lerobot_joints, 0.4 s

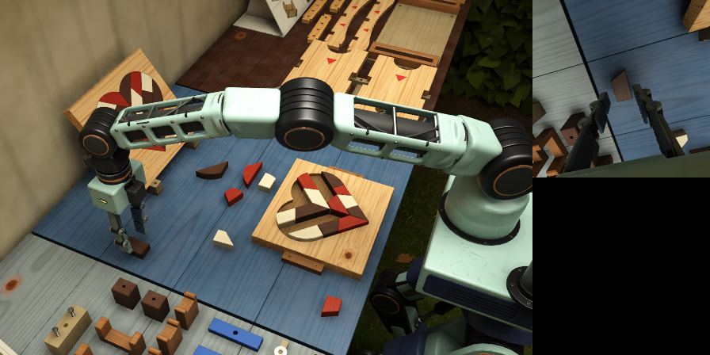R joints -27 69 -18 41 18 73 15, 670 248 860, -1 0 -100, 0 -100 0, 44. Torso joints 341. Base. Camera 138 769 1735, 28 -64 -71, -91 -41 1
{"j1.pos": -27.3, "j2.pos": 68.8, "j3.pos": -18.2, "j4.pos": 40.7, "j5.pos": 17.8, "j6.pos": 72.8, "j7.pos": 15.0, "grip.pos": 32, "t1.pos": 341.1, "forward.pos": 0.0, "left.pos": 0.0, "turn_left.pos": 0.0}

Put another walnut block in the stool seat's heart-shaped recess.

{"j1.pos": -27.3, "j2.pos": 68.6, "j3.pos": -18.1, "j4.pos": 41.5, "j5.pos": 17.9, "j6.pos": 71.7, "j7.pos": 14.8, "grip.pos": 32, "t1.pos": 341.2, "forward.pos": -0.1, "left.pos": 0.1, "turn_left.pos": 0.0}
